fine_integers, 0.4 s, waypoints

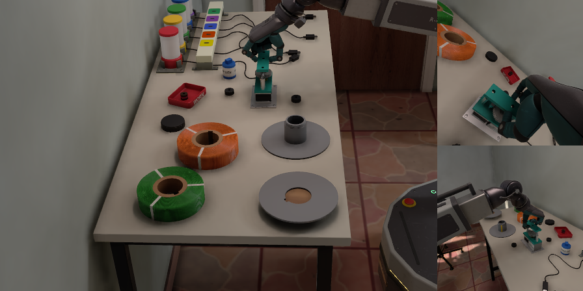R 690 7 106, 0 0 -100, 100 -8 0, 9, tips 18 27 104, 17 69 105, 7 33 71, -8 28 65, -16 31 56. Base. Camera 756 1606 954, 4 -82 -57, -100 0 -6
69000,692,10622,-23096,-21259,-68,881,1754,2705,10429,1741,6904,10463,684,3268,7064,-786,2831,6488,-1636,3055,5609,0,0,0

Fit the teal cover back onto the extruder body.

69042,647,9929,-22697,-21074,123,0,1825,3523,10089,1847,6147,10206,683,3276,7065,-808,2846,6353,-1580,3057,5662,10,0,0
